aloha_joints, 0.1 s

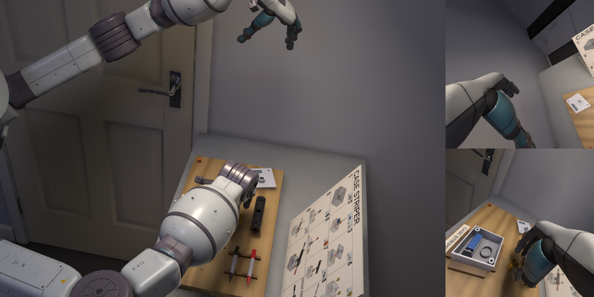R joints 132 40 -93 90 102 -53 -12, 843 -65 87, 2 3 -100, 52 86 4, 36, tips 21 30 153, 34 86 155, 9 86 155. L joints 149 12 -67 37 53 -105 9, 939 195 478, -16 34 -93, -99 -4 15, 119, tips 21 14 152, 30 -130 154, 6 -130 154. Torso joints 294. Base. Camera 548 -1090 1157, 17 76 -63, 98 -17 6
[2.608, 0.204, -1.165, 0.654, 0.922, -1.836, 0.161, 1.00, 0.021, 0.014, 0.152, 0.030, -0.130, 0.154, 0.006, -0.130, 0.154, 2.297, 0.704, -1.616, 1.569, 1.775, -0.923, -0.205, 0.30, 0.021, 0.030, 0.153, 0.034, 0.086, 0.155, 0.009, 0.086, 0.155, 0.294, 0.000, 0.000, 0.000]

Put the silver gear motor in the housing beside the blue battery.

[2.605, 0.205, -1.165, 0.656, 0.923, -1.836, 0.162, 1.00, 0.021, 0.013, 0.152, 0.030, -0.130, 0.154, 0.006, -0.130, 0.154, 2.276, 0.706, -1.625, 1.575, 1.758, -0.900, -0.205, 0.30, 0.022, 0.030, 0.153, 0.034, 0.086, 0.155, 0.009, 0.086, 0.155, 0.295, 0.000, 0.000, 0.000]
